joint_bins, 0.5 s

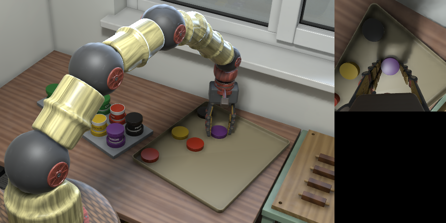R joints -8 55 23 54 0 49 -36, 774 108 26, -1 0 -100, 70 -71 -1, 57. Torso joints 282. Base. Camera -318 -705 1117, 57 56 -60, 71 -70 2

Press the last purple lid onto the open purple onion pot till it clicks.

121 115 130 138 128 130 133 93 128 128 128 128
